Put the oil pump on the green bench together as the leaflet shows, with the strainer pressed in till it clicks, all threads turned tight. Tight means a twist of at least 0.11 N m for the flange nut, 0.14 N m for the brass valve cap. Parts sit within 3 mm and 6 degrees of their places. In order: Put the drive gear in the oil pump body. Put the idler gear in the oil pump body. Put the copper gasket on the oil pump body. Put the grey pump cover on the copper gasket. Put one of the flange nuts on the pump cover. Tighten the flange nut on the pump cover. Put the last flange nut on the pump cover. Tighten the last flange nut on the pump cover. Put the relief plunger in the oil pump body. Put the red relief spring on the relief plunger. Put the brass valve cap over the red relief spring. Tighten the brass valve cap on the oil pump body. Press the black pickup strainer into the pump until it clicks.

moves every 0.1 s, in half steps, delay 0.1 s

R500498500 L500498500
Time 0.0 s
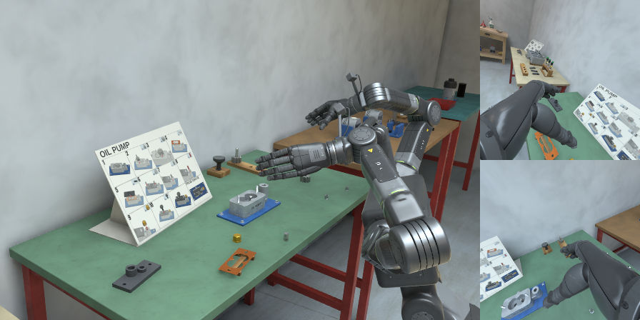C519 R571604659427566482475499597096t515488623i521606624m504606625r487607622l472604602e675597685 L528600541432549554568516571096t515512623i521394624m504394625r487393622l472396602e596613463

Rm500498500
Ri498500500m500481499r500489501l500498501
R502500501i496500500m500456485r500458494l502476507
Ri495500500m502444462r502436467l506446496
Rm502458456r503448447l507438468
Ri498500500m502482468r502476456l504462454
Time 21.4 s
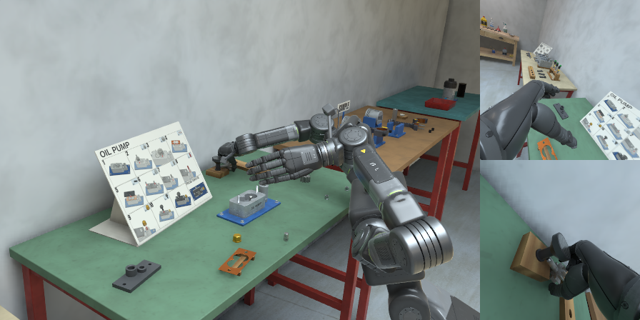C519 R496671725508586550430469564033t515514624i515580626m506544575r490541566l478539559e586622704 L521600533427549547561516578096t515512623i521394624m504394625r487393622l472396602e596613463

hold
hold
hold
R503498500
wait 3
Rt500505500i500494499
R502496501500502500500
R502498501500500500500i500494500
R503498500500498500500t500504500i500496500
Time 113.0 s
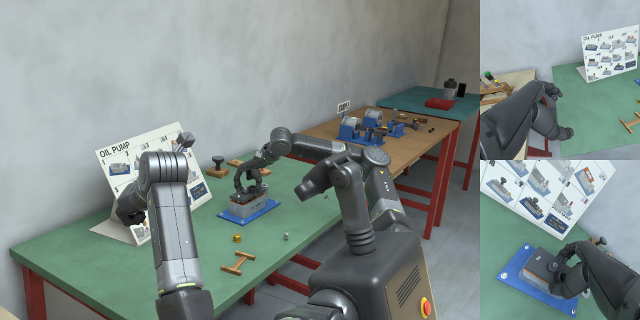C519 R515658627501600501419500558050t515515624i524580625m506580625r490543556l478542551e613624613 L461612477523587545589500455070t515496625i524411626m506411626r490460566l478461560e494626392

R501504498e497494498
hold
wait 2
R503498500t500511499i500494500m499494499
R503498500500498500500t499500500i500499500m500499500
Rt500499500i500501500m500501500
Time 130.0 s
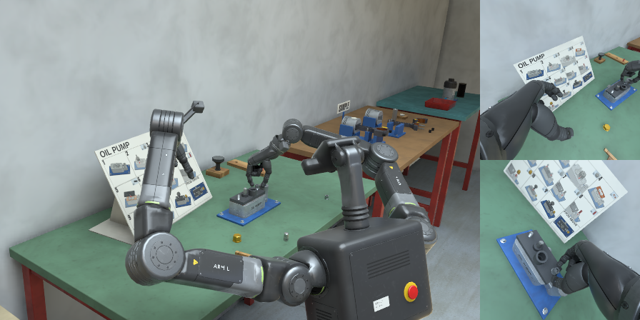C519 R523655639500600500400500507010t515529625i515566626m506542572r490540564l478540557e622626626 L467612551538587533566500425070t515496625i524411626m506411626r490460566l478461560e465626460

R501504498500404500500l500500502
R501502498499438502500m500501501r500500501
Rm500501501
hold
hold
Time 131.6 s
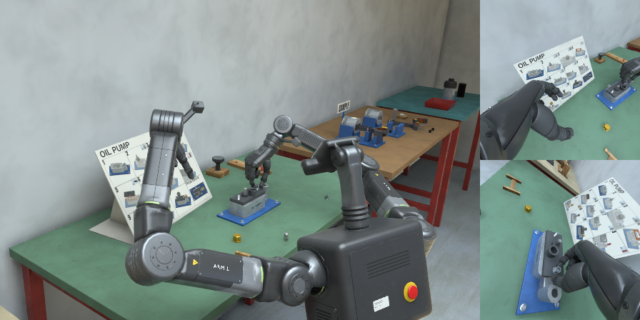C519 R523656639500600500415500447005t515532625i515562626m507543574r490540566l478540559e608634626 L467612551538587533566500425070t515496625i524411626m506411626r490460566l478461560e465626460

R503498500502504501500t500505500i500499500
R504498501502506501500t500501499i501496499
R504500501500510500500t500505498i501492497
R503498500500518500500t501508497i502486496m500500497r500500497l501500498
R503498500500548500500t501511496i502485495
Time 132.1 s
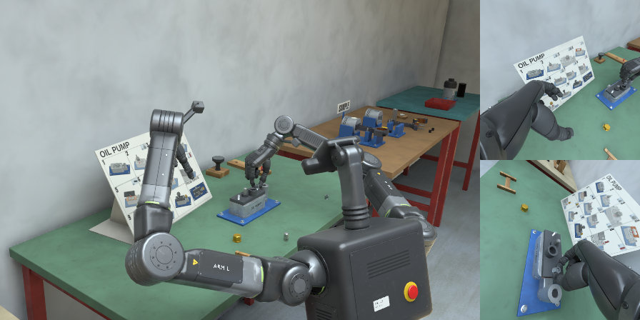C519 R523656639500600500412500452001t515536624i516560626m507543574r490540566l478540559e610633626 L466612551538587533566500425070t515496625i524411626m506411626r490460566l478461560e465626460

R504498501500580500500m500500497r500500497l501500497
R506498499500598500500t501512496m500500497r500500497
R506498499500602500500m500500497r500500497l500500498e542444486 Le499502502
R504498501500602500500m500500497r500500497l500500498
R504498501502600501500
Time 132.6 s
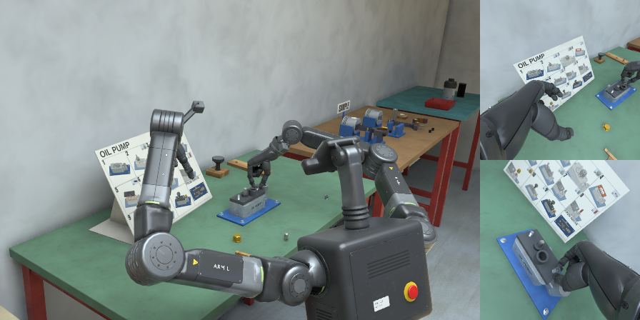C519 R523656639501600500403501525000t515536624i516559626m507544569r490540561l479540555e622625625 L467612551538587533566500425070t515496625i524411626m506411626r490460566l478461560e465626460

R503498500502600501500m500500497r500501497l500501498e477436464
R503498500500602500500
R503498500500602500500
R503498500500602500500t502512497i502488496m500500497r500501498l500501498e423460453
R503498500500602500500
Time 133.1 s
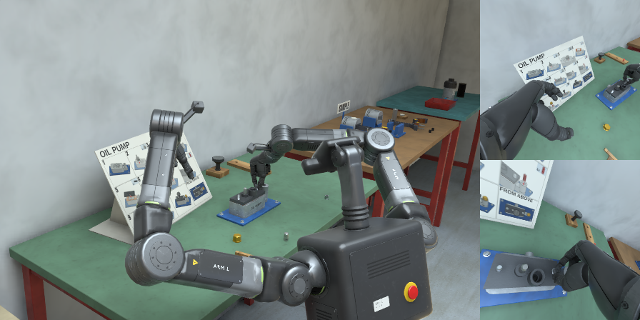C519 R523657639500600500460500592001t514535624i516558625m507544566r490541558l479541553e616610617 L466612551538587533566500425070t515496625i524411626m506411626r490460566l478461560e465626460

R503498500501594498500
R503498500501560498500t503513496i501490497m500501499r499501499
hold
hold
R504498501500500500500
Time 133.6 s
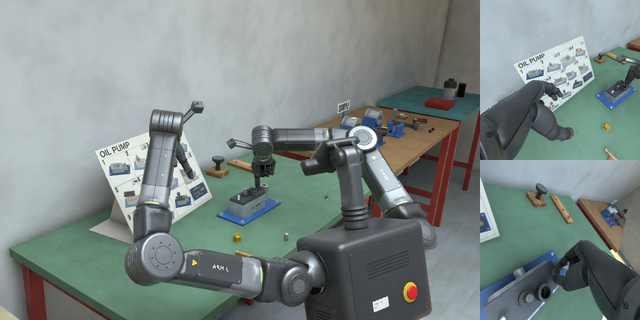C519 R523656638501600500514500599002t514534625i516557626m507545563r490542556l478542551e600607608 L466612551538587533566500425070t515496625i524411626m506411626r490460566l478461560e465626461

hold
Rt503510497i501493497r500501500
R502498501499496502500t501503499i500497499
R502498501499494502500t500499500i500501500r500499500
R503498500500488500500t500499500r500499500
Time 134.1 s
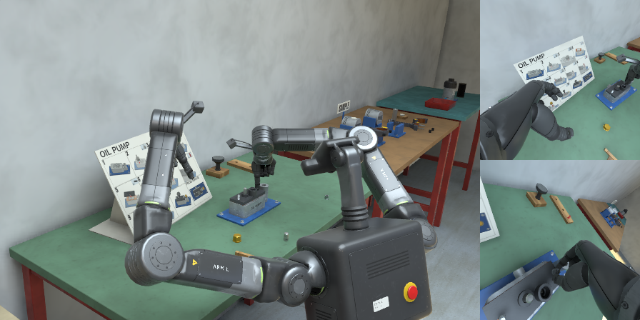C519 R523656639500600500513500599003t514533625i516557625m507545563r490543556l478542551e600607608 L467612551538587533566500425070t515496625i524411626m506411626r490460566l478461560e465626460

R503496500500478500500t500499500i500502500e517496504
R503494500500448500500t500498500i499503500
R503492500499418502500t500495500i499507500m500499502r500500501l500499501
R503494500499402502500t501496499m500500504r500499502l500499504e579524544
R503496500499400502500t501499500m500499504r500499506l500499503
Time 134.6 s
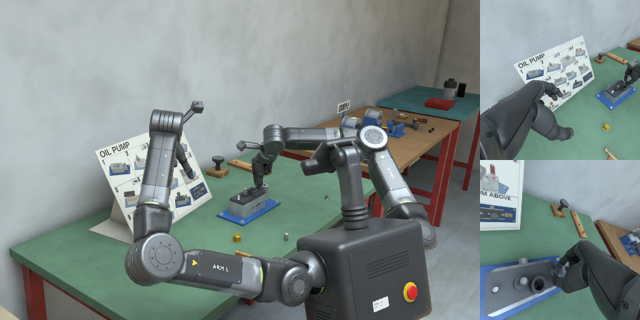C519 R523656639501600500469501595010t514529625i515562626m507544564r490541557l478541552e609607613 L467612551538587533566500425070t515496625i524411626m506411626r490460566l478461560e465626460

R501498498502398501500t501501500m499499508r500499504l501499506
R501500498500398503500l501499504
R503498500499398502500r500500502l501499504e528564537
R502498501499400502500m500500502r500500502
R500498500499400502500m500501502r500500502
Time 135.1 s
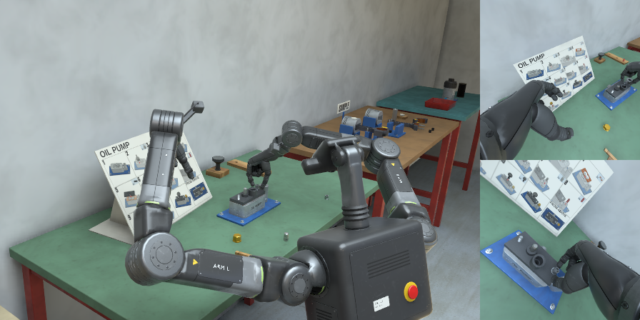C519 R523656639501600501406501534010t515529625i515566626m506543572r490540562l479539558e623620623 L467612551538587533566500425070t515496625i524411626m506411626r490460566l478461560e465626460

R501502498499398502500r500500502
R501502498500398500500r500500502e436544504
R503504500500404500500r500500502
R501502498499438502500
hold
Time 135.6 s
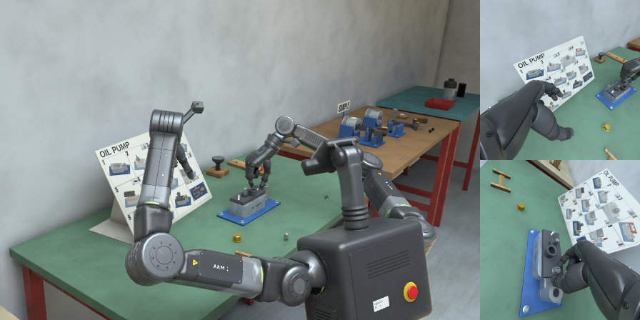C519 R523657639500600500413500450011t515529625i515566626m506544574r490540565l479539559e611633626 L466613551538587533566500425070t515496625i524411626m506411626r490460566l478461560e465627460

hold
hold
hold
hold
R501496498t500506500i500494500
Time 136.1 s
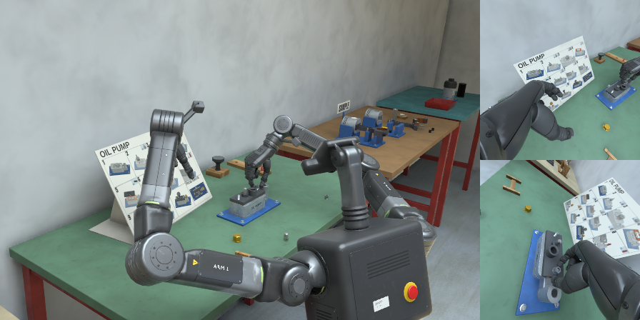C519 R523657639500600500415500447011t515529625i515566626m506544574r490540566l479539559e609634626 L467612551538587533566500425070t515496625i524411626m506411626r490460566l478461560e465626460

R502494497503502500500
Rt500506500i501494500
R504498498500502500500t500506500i501493500
R504498501500504500500t500502499i500498499
R503498500500506500500t501505498i501494498
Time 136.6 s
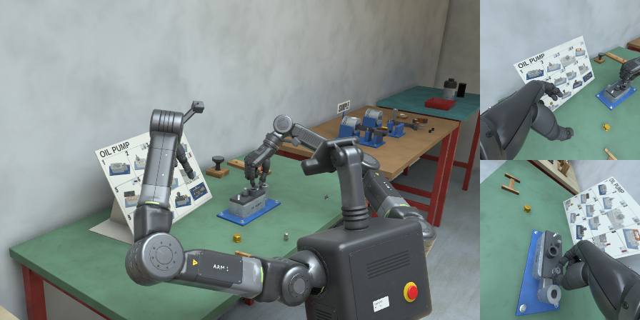C519 R523656638500600500415500448002t515535625i516560627m506544574r490540566l479539559e609633626 L467612551538587533566500425070t515496625i524411626m506411626r490460566l478461560e465626460

R503498500500508500500t501510497i502489496m500500497r500500498l500500498
R503498500500518500500t501513496i502486495r500500497l501500497
R504498501500550500500m500500497e543486506
R504498501500580500500m500500497r500500497l501501497
R504496501502598501500t502513496m500500497r500500497e563452494
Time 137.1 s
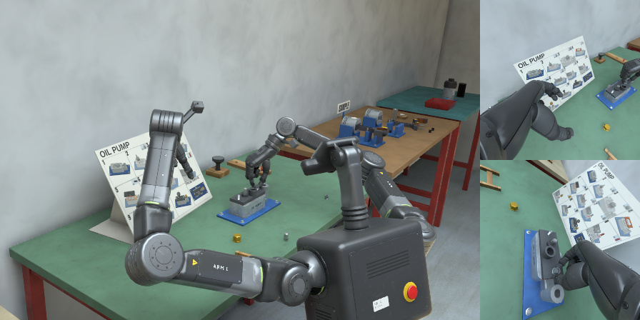C519 R523656639501600500404501472001t515536624i516559626m506544571r490540563l479539557e613632626 L466612551538587533566500425070t515496625i524411626m506411626r490460566l478461560e465626460

R504498501502600501500t502512496m500500497l500500498
R503498500502600501500m500500497r500500497l500500498
R503498500499602502500e495436469
R503498500499602502500m500500497r500501497l500501498
R503498500500602500500
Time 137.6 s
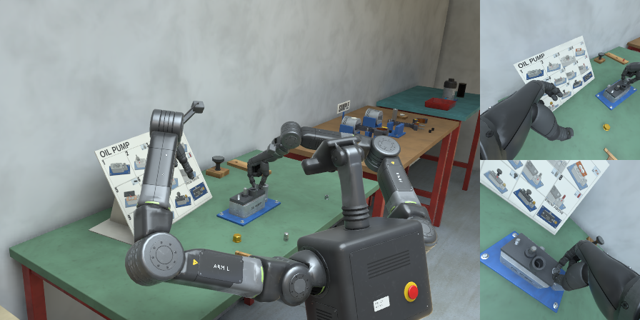C519 R523656638501600500418501557001t515536624i516558625m506544567r490540559l479540553e623618622 L467612551538587533566500425070t515496625i524411626m506411626r490460566l478461560e465626460

R503498500500602500500m500500497l500501498e435448454
R503498500500602500500
R503498500501602498500i502488496m500501498r500501499l500501499
R503498500501594498500
R503498500502560501500e440496470
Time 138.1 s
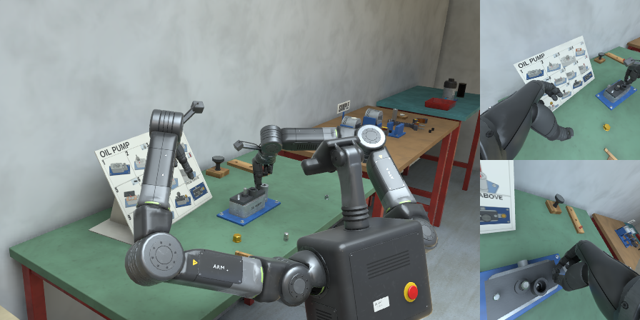C519 R523656638501600499495501600001t514535624i516557625m506545563r490541557l478541551e607606611 L466612551538587533566500425070t515496625i524411626m506411626r490460566l478461560e465626460

Rt504514496r499502499
R503496500500504500500
R503498500
R503498500
Rt502511497i501492498
